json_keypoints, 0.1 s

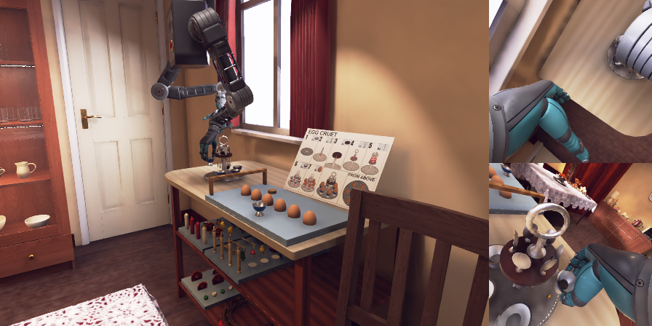R 77 -2 101, 0 -1 -100, -76 -65 0, 42, tips 14 18 124, 24 76 125, 6 75 125, -10 41 59. L 144 242 243, -69 11 -71, -71 5 70, 96, tips 15 12 123, 21 -106 124, 4 -106 125, -13 -107 122. Base. Camera -224 -1690 436, 27 94 -21, 96 -28 -1
{"right": {"points": [77.4, -0.9, 220.8, 101.1, 18.5, 100.7, 53.5, -21.8, 101.0], "thumb": [14.1, 18.2, 124.1], "index": [23.8, 76.0, 125.5], "middle": [6.1, 75.1, 125.2], "ring": [-9.7, 41.4, 58.8]}, "left": {"points": [227.1, 228.8, 328.3, 102.5, 244.7, 283.6, 185.0, 238.7, 202.2], "thumb": [15.1, 12.0, 123.1], "index": [21.1, -105.7, 124.2], "middle": [4.0, -106.2, 125.3], "ring": [-12.5, -106.9, 121.6]}, "base": [0.0, 0.0, 0.000]}

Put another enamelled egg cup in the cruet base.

{"right": {"points": [94.7, 4.7, 198.8, 113.1, 20.2, 78.9, 76.5, -10.7, 78.8], "thumb": [15.0, 23.4, 123.3], "index": [23.0, 72.5, 124.9], "middle": [6.1, 72.6, 124.3], "ring": [-9.7, 41.4, 58.7]}, "left": {"points": [226.5, 228.8, 328.2, 101.9, 244.5, 283.5, 184.3, 238.4, 202.1], "thumb": [15.0, 11.9, 123.1], "index": [21.1, -105.6, 124.2], "ring": [-12.6, -106.9, 121.5]}, "base": [0.1, 0.1, 0.000]}
